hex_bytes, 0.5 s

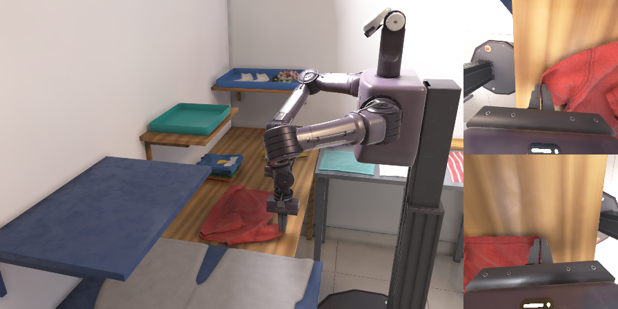R 176 819 1521, 0 100 0, 94 0 -33, 2. L 162 817 1232, 0 100 0, -95 0 30, 2. Base. Camera 1624, -1 39 92, 100 3 0

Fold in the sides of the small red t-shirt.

7FB8117F7800800800FFF8297397F3800800800FFF800800800
